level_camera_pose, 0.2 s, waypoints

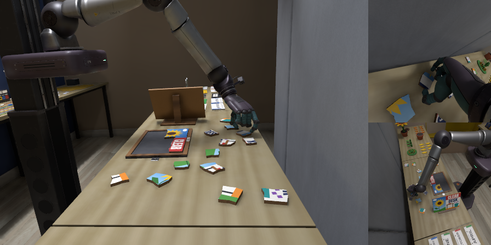R 203 300 895, 0 100 0, 60 0 -80, 38, tips 15 10 114, 15 83 115, 6 44 74, -10 40 66, -21 39 60. Base. Camera 319, -2 27 96, 100 7 0
R551575474500600500560500420038t500500500i500500500m500500500r500500500l500500500 B500500500

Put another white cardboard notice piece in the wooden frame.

R550577474500600500560500420038m500500499r500500499
